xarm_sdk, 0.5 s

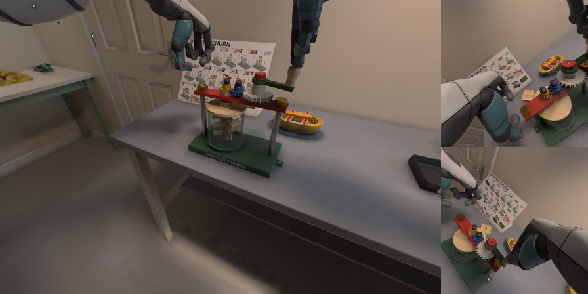R 695 78 294, 0 0 -100, 95 32 0, 0, tips 21 51 154, 25 68 155, 9 54 93. L 696 337 242, 1 1 -100, -99 12 -1, 21, tips 24 -29 133, 26 -87 135, 9 -54 92. Base. Camera 262 39 369, 71 36 -61, 45 -89 0
right.set_servo_cartesian([695.0, 78.1, 294.3, 180.0, 0.2, 108.7])
right.set_gripper_position(0)
right.move_thumb(21.3, 51.2, 153.6)
right.move_index(24.6, 67.6, 155.0)
right.move_middle(8.9, 54.3, 92.6)
left.set_servo_cartesian([695.6, 336.9, 242.4, -179.3, 0.5, -96.8])
left.set_gripper_position(148)
left.move_thumb(24.4, -29.4, 133.3)
left.move_index(25.5, -87.2, 134.8)
left.move_middle(8.9, -53.9, 92.2)
base.move(0.0, 0.0, 0.0)

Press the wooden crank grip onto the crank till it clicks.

right.set_servo_cartesian([695.0, 78.2, 287.2, 180.1, 0.1, 108.7])
right.set_gripper_position(3)
right.move_thumb(22.2, 59.3, 151.3)
right.move_index(25.9, 61.5, 152.9)
right.move_middle(8.9, 54.6, 86.8)
left.set_servo_cartesian([695.6, 336.9, 242.9, -179.3, 0.5, -96.8])
left.set_gripper_position(151)
left.move_thumb(24.8, -29.6, 133.3)
left.move_index(25.5, -87.0, 134.7)
left.move_middle(8.9, -54.5, 91.8)
